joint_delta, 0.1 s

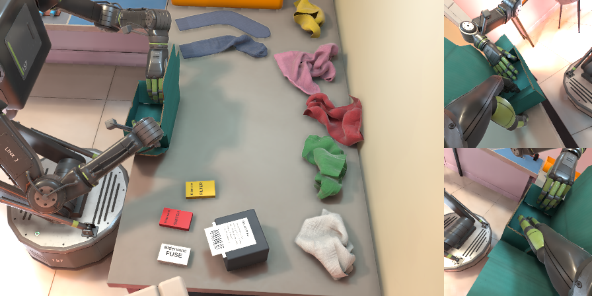R joints 40 32 -42 94 82 -91 -40, 401 -117 763, -25 -7 -96, 3 100 -8, 29, tips 55 104 74, 27 143 96, 5 154 102, -17 145 98, -39 123 85. L joints 35 30 -31 105 75 -90 -44, 417 103 804, 0 -3 -100, -1 100 -3, 60, tips 16 -16 124, 21 -84 125, 4 -98 125, -13 -105 122, -28 -100 105. Torso joints 339. Base. Camera 699 -933 1853, -3 61 -79, 100 6 0

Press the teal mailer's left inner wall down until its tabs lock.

R504494486482495484505497t500500500i500500500m500494506r501495505l500499500 L503495496495499499499493t500497500i500506500m500502500r500501500l500500500 B500500500
